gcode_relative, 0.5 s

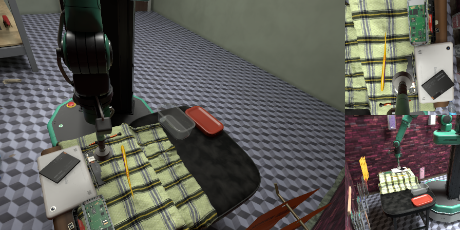R 498 111 584, -1 0 -100, 44 -90 -1, 40. Camera 825 207 1014, -75 14 -65, 6 99 14

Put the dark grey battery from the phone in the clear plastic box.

G91 G1 X5.3 Y0.2 Z-25.9 A-0.1 B0.1 C2.3 S40.0
